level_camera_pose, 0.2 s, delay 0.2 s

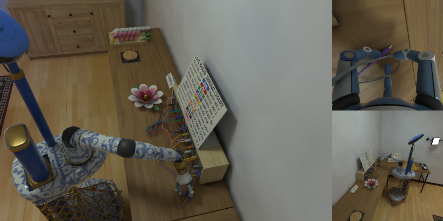R 202 1393 620, 28 83 -49, -56 -27 -78, 31, tips 0 -26 133, 19 11 132, -19 11 132. Base. Camera 1430, 4 74 67, 100 -5 0
R551848405528583451444473422031t500500500i500500500m500500500 B500500500

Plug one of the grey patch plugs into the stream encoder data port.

R551851405528582451444472422025t500503500i500500501m500500501
